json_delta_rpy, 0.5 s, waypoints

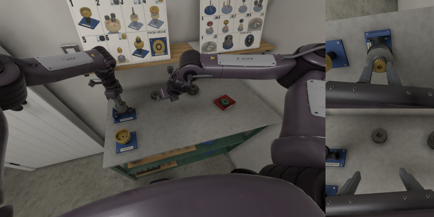R 544 -129 1069, 52 9 -85, 18 -98 0, 88. L 622 152 1010, 0 0 -100, 99 -17 0, 29. Base. Head -12 51. Camera 133 -16 1497, 61 -13 -78, -21 -98 0

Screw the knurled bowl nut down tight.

{"right": {"position": {"x": -0.3, "y": 0.3, "z": -0.2}}, "left": {"position": {"x": -0.2, "y": -0.6, "z": 0.4}, "rotation": {"roll": -0.1, "pitch": 0.0, "yaw": 61.0}, "grip": 0.34}, "base": {"forward": -0.1, "left": 0.4, "turn_left": 0.0}, "head": {"pan": 0.8, "tilt": 0.0}}
